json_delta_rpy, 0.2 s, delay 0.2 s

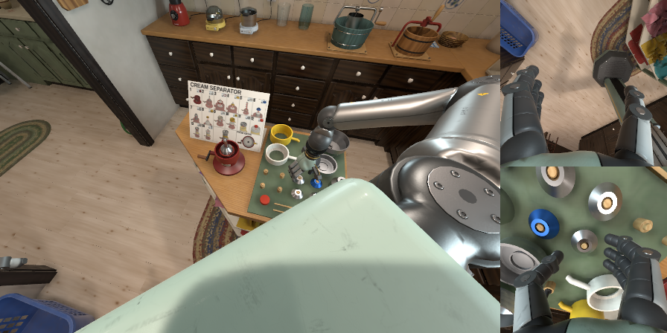R 337 -428 76, -1 0 -100, 23 97 0, 63, tips 0 -41 145, 23 40 146, 0 40 146, -23 39 147. L 349 438 365, 0 0 -100, 0 -100 0, 126, tips 0 76 145, 23 -74 147, 0 -74 147, -23 -74 147. Base. Head -29 57. Camera 114 -34 740, 47 -26 -84, -48 -88 0

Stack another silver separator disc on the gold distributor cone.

{"right": {"position": {"x": -0.2, "y": -0.1, "z": -14.6}, "rotation": {"roll": 0.4, "pitch": -0.2, "yaw": -0.5}}, "left": {"position": {"x": -0.4, "y": 0.0, "z": 0.1}}}
